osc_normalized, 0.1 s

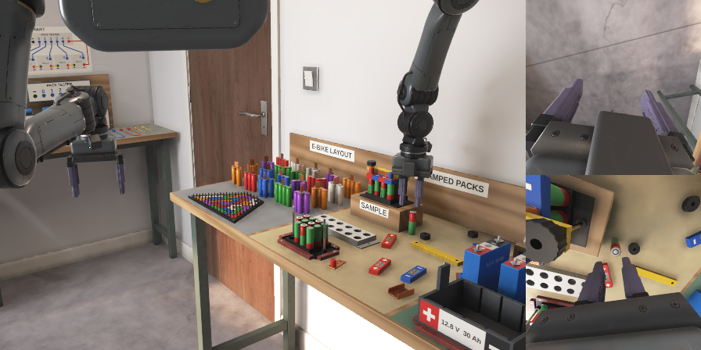R 239 -599 100, -1 0 -100, -62 -78 0, 29. L 261 186 184, 0 0 -100, 0 -100 0, 94. Base. Camera -907 2 523, 95 -17 -27, -18 -98 -2

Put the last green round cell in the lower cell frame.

[0.001, -0.011, -0.005, 0.002, -0.005, 0.006, 0.38, 0.000, 0.000, 0.000, 0.000, 0.000, 0.000, -1.00, 0.000, 0.000, 0.000]
